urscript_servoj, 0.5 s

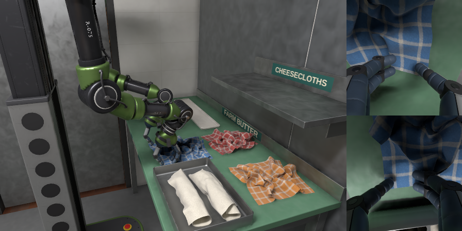R joints -20 -3 76 15 -105 19, 340 -94 819, 8 6 -100, 100 -1 8, 31, tips 0 -27 145, 12 22 147, -12 22 146. L joints -21 -3 76 15 -105 20, 338 87 819, 8 -6 -100, -100 0 -8, 31, tips 0 26 145, 12 -22 146, -12 -22 146. Torso joints 818. Base. Camera 94 -923 1393, 29 88 -39, 95 -32 -1
servoj([-0.3436, -0.0582, 1.3308, 0.2586, -1.8408, 0.3230]) # right
rq_move(192) # right
set_thumb([0.000, -0.027, 0.145]) # right
set_index([0.012, 0.022, 0.147]) # right
set_middle([-0.012, 0.022, 0.146]) # right
servoj([-0.3703, -0.0557, 1.3281, 0.2674, -1.8350, 0.3444]) # left
rq_move(192) # left
set_thumb([0.000, 0.026, 0.145]) # left
set_index([0.012, -0.022, 0.146]) # left
set_middle([-0.012, -0.022, 0.146]) # left
set_torso([0.818])
set_base([0.000, 0.000, 0.0000])

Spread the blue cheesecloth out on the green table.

servoj([-0.3264, -0.0034, 1.2454, 0.2715, -1.8887, 0.3113]) # right
rq_move(237) # right
set_thumb([0.000, -0.014, 0.141]) # right
set_index([0.012, 0.012, 0.143]) # right
set_middle([-0.012, 0.012, 0.143]) # right
servoj([-0.3564, 0.0007, 1.2413, 0.2761, -1.8826, 0.3271]) # left
rq_move(244) # left
set_thumb([0.000, 0.011, 0.141]) # left
set_index([0.012, -0.011, 0.143]) # left
set_middle([-0.012, -0.011, 0.143]) # left
set_base([0.000, 0.000, 0.0001])
